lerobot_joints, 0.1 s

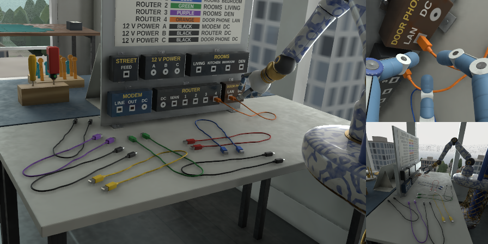R joints 20 41 30 120 17 -30 145, 645 68 912, 78 12 -61, -60 -14 -79, 29, tips 0 -20 145, 20 11 146, -22 13 146. Torso joints 539. Base. Camera -709 979 1315, 85 -41 -32, -41 -91 7
{"j1.pos": 20.0, "j2.pos": 40.6, "j3.pos": 30.4, "j4.pos": 120.3, "j5.pos": 16.5, "j6.pos": -30.5, "j7.pos": 145.1, "grip.pos": 21, "thumb_x.pos": 0.0, "thumb_y.pos": -20.3, "thumb_z.pos": 145.3, "index_x.pos": 19.8, "index_y.pos": 11.3, "index_z.pos": 146.1, "middle_x.pos": -21.7, "middle_y.pos": 12.6, "middle_z.pos": 146.1, "t1.pos": 538.8, "forward.pos": 0.0, "left.pos": 0.0, "turn_left.pos": 0.0}

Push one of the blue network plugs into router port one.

{"j1.pos": 37.5, "j2.pos": 39.2, "j3.pos": 41.9, "j4.pos": 126.1, "j5.pos": -4.7, "j6.pos": -23.0, "j7.pos": 147.9, "grip.pos": 20, "thumb_x.pos": 0.0, "thumb_y.pos": -21.5, "thumb_z.pos": 145.4, "index_x.pos": 19.6, "index_y.pos": 11.5, "index_z.pos": 146.4, "middle_x.pos": -20.1, "middle_y.pos": 11.6, "middle_z.pos": 146.0, "t1.pos": 538.6, "forward.pos": 0.0, "left.pos": 0.0, "turn_left.pos": 0.0}
